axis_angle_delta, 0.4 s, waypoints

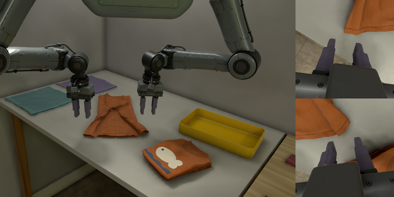R 103 -94 114, 0 4 -100, -5 -100 -4, 36. L 124 166 102, -1 -4 -100, -40 -92 4, 35. Base. Camera -877 160 612, 89 -23 -40, -22 -97 6

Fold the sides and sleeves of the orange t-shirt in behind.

right position: 1.4 0.3 -3.6; rotation: 0.06 0.01 1.00 22.2
left position: 0.6 -1.2 -5.2; rotation: -0.23 0.19 -0.96 5.6
